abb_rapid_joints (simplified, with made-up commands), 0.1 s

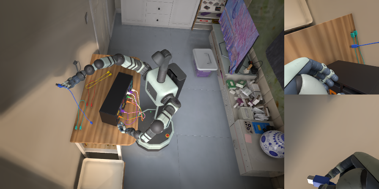R joints 133 13 69 41 38 -5 98, 746 -132 678, 81 40 42, 53 -22 -82, 3, tips 12 27 105, 13 49 106, 6 37 55, -8 36 48. L joints 121 25 2 115 -49 -1 59, 467 63 187, 3 -100 8, -50 5 87, 24, tips 12 -21 104, 18 -58 106, 3 -57 105, -10 -58 102. Torso joints 713. Base. Camera 724 689 1658, -32 -45 -83, -85 52 5
T_ROB_R: MoveAbsJ [133.3,12.8,69.1,41.0,37.9,-4.6,98.2], v10, fine, tool0;
T_ROB_R: g_MoveTo 3.3;
T_ROB_R: Set_thumb [12.4,27.2,105.0];
T_ROB_R: Set_index [13.4,48.9,106.1];
T_ROB_R: Set_middle [5.8,37.4,54.7];
T_ROB_R: Set_ring [-8.4,35.7,47.9];
T_ROB_L: MoveAbsJ [121.0,24.6,1.6,115.4,-49.1,-1.3,59.1], v10, fine, tool0;
T_ROB_L: g_MoveTo 23.6;
T_ROB_L: Set_thumb [12.5,-21.4,104.1];
T_ROB_L: Set_index [17.6,-57.9,105.6];
T_ROB_L: Set_middle [3.5,-57.3,105.1];
T_ROB_L: Set_ring [-10.4,-57.8,102.2];
Set_torso [713.3];
Set_base [0.0,0.0,0.0];

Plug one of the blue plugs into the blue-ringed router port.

T_ROB_R: g_MoveTo 0.0;
T_ROB_R: Set_thumb [13.1,37.5,102.0];
T_ROB_R: Set_index [14.3,38.6,103.2];
T_ROB_R: Set_middle [5.8,37.4,54.6];
T_ROB_R: Set_ring [-8.4,35.8,47.8];
T_ROB_L: g_MoveTo 23.5;
T_ROB_L: Set_thumb [12.6,-21.1,104.1];
T_ROB_L: Set_index [17.6,-57.8,105.6];
T_ROB_L: Set_middle [3.5,-57.5,105.1];
